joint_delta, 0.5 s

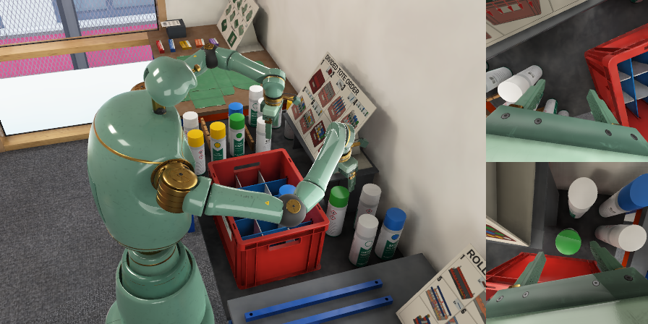R joints 85 26 -56 75 107 -124 -114, 639 -188 259, 21 6 -98, 29 -96 0, 86. L joints 112 33 -99 95 -113 104 -11, 526 151 263, 1 -1 -100, -62 -78 0, 81. Torso joints 269. Base. Camera -37 -1133 1264, 25 73 -64, 95 -32 1

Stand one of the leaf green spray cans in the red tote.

R499498503498491506493500 L529630452462506503290504 B500500500
